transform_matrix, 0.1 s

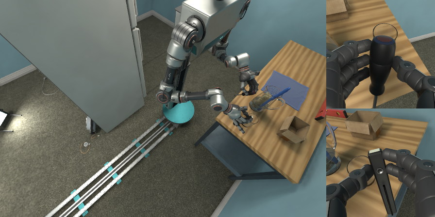R 575 -162 1108, 78 50 -39, 51 -86 -9, 14, tips 0 -18 144, 23 11 146, 0 14 146, -23 86 142. L 489 41 1098, 78 -33 -53, -39 -92 0, 26, tips 0 23 145, 23 -19 146, 0 -21 146, -23 -20 146. Base. Camera 449 -791 1855, -32 35 -88, 69 72 3
right matrix: 0.376 0.508 0.775 0.575 0.131 -0.857 0.498 -0.162 0.917 -0.086 -0.389 1.108; gripper: 0.014; thumb: 0.000 -0.018 0.144; index: 0.023 0.011 0.146; middle: 0.000 0.014 0.146; ring: -0.023 0.086 0.142
left matrix: 0.486 -0.388 0.783 0.489 -0.200 -0.921 -0.333 0.041 0.851 0.005 -0.525 1.098; gripper: 0.026; thumb: 0.000 0.023 0.145; index: 0.023 -0.019 0.146; middle: 0.000 -0.021 0.146; ring: -0.023 -0.020 0.146
base: 0.000 0.000 0.000

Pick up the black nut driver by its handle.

right matrix: 0.343 0.569 0.747 0.592 0.118 -0.816 0.566 -0.109 0.932 -0.106 -0.347 1.119; gripper: 0.000; thumb: 0.000 0.002 0.135; index: 0.023 -0.002 0.140; middle: 0.000 -0.007 0.136
left matrix: 0.485 -0.389 0.783 0.489 -0.200 -0.921 -0.334 0.042 0.851 0.006 -0.525 1.098; gripper: 0.011; thumb: 0.000 0.002 0.137; index: 0.023 -0.006 0.142; middle: 0.000 -0.007 0.141; ring: -0.023 -0.007 0.141
